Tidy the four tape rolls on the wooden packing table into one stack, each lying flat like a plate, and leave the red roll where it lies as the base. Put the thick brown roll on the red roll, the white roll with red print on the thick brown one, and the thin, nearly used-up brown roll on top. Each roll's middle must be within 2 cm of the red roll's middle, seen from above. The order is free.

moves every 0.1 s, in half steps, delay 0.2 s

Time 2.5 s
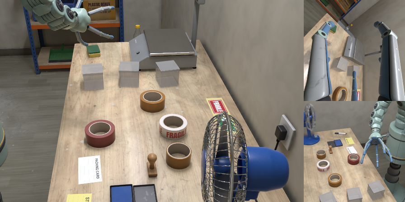C534 R442632595524538589597494476182t500400692i595469692m559581692r441581692l405469692e401555515

hold
R505506494500502503500t500506500i494502500m497495500r503495500l506502500
R513514485500508506500t500512500i489504500m493491500r507491500l511504500
R523522475502514510500t500511500i489503500m493491500r507491500l511503500
R529530467504520514500t500508500i490503500m494491500r506491500l510503500
R535534461505524518500t500505500i490503500m494491500r506491500l510503500
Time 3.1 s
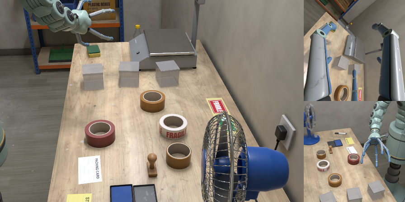C534 R444634593526539589596497473168t500410692i586472692m553573692r447573692l414472692e402556514

R535536459505526521500t500505500i490503500m494491500r506491500l510503500
R533536460505528521500t500506500i490503500m494491500r506491500l510503500
R533536463504530522500t500508500i490503500m494491500r506491500l510503500
R532534464503530521500t500508500i490503500m494491500r506491500l510503500
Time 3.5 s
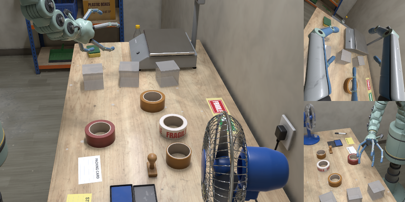C534 R451641584536539585589511457145t500418692i573476692m545562692r455562692l427476692e407560509

R532532464503530521500t500509500i489503500m493491500r507491500l511503500
R532530467505530521500t500509500i489503500m493491500r507491500l511503500
R532530470505530521500t500509500i489504500m493491500r507491500l511504500
R530530470503528521500t500509500i489504500m493491500r507491500l511504500e507510495
